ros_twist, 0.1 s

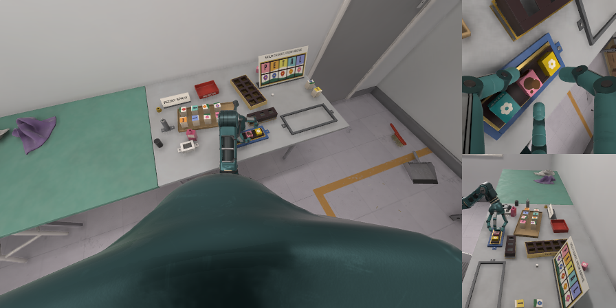R 516 -157 60, 12 -63 -77, -78 -54 32, 60, tips 0 -38 153, 33 19 152, -34 19 153. Base. Camera 93 -9 678, 45 -6 -89, -14 -99 0

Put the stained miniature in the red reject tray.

twist: {linear: {x: 0.006, y: -0.027, z: -0.037}, angular: {x: 0.00, y: 0.00, z: 0.00}}
gripper: {position: 0.052}
thumb: {thumb_x: 0.000, thumb_y: 0.000, thumb_z: 0.000}
index: {index_x: 0.000, index_y: 0.000, index_z: 0.000}
middle: {middle_x: 0.000, middle_y: 0.000, middle_z: 0.000}
cmd_vel: {linear: {x: 0.000, y: 0.000}, angular: {z: 0.00}}
